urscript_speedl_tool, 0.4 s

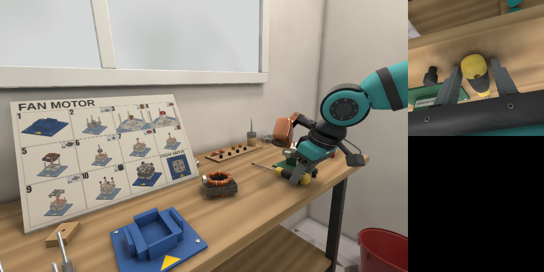R 260 245 488, -21 92 33, -83 0 -55, 46. Camera 262, -1 22 97, 100 5 0

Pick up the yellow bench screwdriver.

speedl(in_tool([0.001, 0.000, 0.000, 0.00, 0.01, 0.00]), a=5)
rq_move(245)
